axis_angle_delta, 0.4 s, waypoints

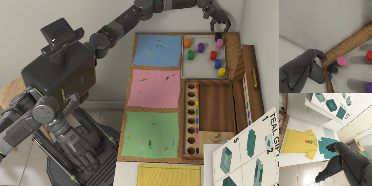R 476 -256 362, 0 0 -100, 100 0 0, 96, tips 15 -12 123, 21 106 124, 4 106 125, -13 107 122, -28 104 102. L 352 835 75, 0 0 -100, -81 -59 0, 50, tips 15 -15 125, 24 -79 125, 6 -80 125, -10 -40 66, -21 -39 60. Base. Camera 1087 -566 1433, -46 45 -77, 77 63 -8

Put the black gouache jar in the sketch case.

right position: 0.0 0.0 0.0; rotation: 0.93 -0.01 -0.36 0.1
left position: -0.1 -0.2 -3.0; rotation: -0.22 -0.94 0.25 0.4; thumb: 0.0 0.0 0.0; index: 0.0 0.0 0.0; middle: 0.0 0.0 0.0; ring: 0.0 0.0 -0.1; little: 0.0 0.0 0.0
base: 0.0 0.0 0.0
